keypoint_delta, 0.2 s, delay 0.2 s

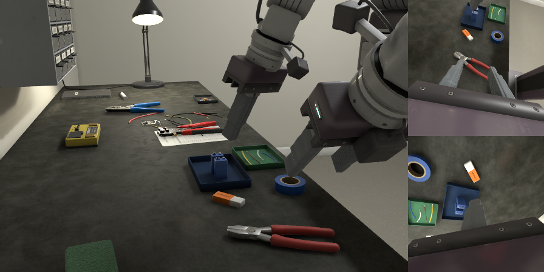R 50 208 670, -34 92 19, -70 -12 -70, 0. L 142 176 436, -14 71 69, 98 0 20, 54. Camera 344, 0 31 95, 100 1 0

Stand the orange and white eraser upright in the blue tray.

R508509487518498539466490479 L500500499
